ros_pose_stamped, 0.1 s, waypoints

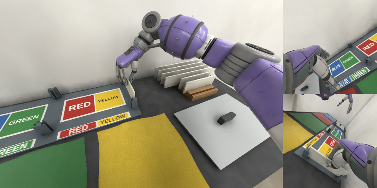R 583 -104 75, -3 7 -100, -8 99 7, 1, tips 14 37 125, 19 53 126, 4 53 124, -13 53 121. L 470 360 228, 0 0 -100, -100 0 0, 96, tips 15 12 123, 21 -106 124, 4 -106 125, -12 -107 122. Base. Head -20 41. Camera 212 -29 334, 71 -26 -66, -34 -94 0
right_pose: {position: {x: 0.5825, y: -0.1036, z: 0.0746}, orientation: {x: 0.040, y: -0.999, z: -0.034, w: 0.011}}
right_gripper: {position: 0.0006}
right_thumb: {thumb_x: 0.0139, thumb_y: 0.0375, thumb_z: 0.1251}
right_index: {index_x: 0.0186, index_y: 0.0529, index_z: 0.1255}
right_middle: {middle_x: 0.0040, middle_y: 0.0532, middle_z: 0.1245}
right_ring: {ring_x: -0.0125, ring_y: 0.0526, ring_z: 0.1210}
left_pose: {position: {x: 0.4696, y: 0.3603, z: 0.2279}, orientation: {x: 0.707, y: -0.707, z: 0.000, w: 0.000}}
left_gripper: {position: 0.0960}
left_thumb: {thumb_x: 0.0151, thumb_y: 0.0121, thumb_z: 0.1231}
left_index: {index_x: 0.0211, index_y: -0.1057, index_z: 0.1242}
left_middle: {middle_x: 0.0040, middle_y: -0.1062, middle_z: 0.1253}
left_ring: {ring_x: -0.0125, ring_y: -0.1069, ring_z: 0.1215}
base: {forward: 0.0000, left: 0.0000, turn_left: 0.000}
head: {pan: -0.350, tilt: 0.720}

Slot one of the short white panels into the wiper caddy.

right_pose: {position: {x: 0.5824, y: -0.1037, z: 0.0707}, orientation: {x: 0.039, y: -0.999, z: -0.032, w: 0.010}}
right_gripper: {position: 0.0000}
right_thumb: {thumb_x: 0.0182, thumb_y: 0.0614, thumb_z: 0.1161}
right_index: {index_x: 0.0196, index_y: 0.0349, index_z: 0.1177}
right_middle: {middle_x: 0.0043, middle_y: 0.0496, middle_z: 0.1226}
right_ring: {ring_x: -0.0122, ring_y: 0.0510, ring_z: 0.1204}
left_pose: {position: {x: 0.4698, y: 0.3604, z: 0.2278}, orientation: {x: 0.707, y: -0.707, z: 0.000, w: 0.000}}
base: {forward: 0.0006, left: -0.0002, turn_left: 0.001}
